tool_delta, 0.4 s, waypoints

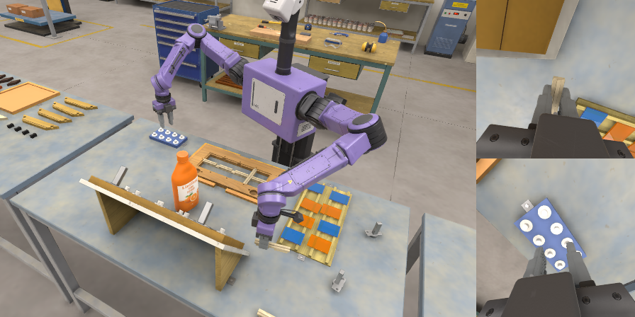R -314 757 1241, 0 100 0, -78 0 -62, 35. L 116 795 595, 0 100 -1, 28 1 96, 15. Base. Camera 865, 2 61 79, 100 -4 0

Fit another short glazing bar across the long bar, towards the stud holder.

R500500500500500500500 L597628500500500449485 B500500500
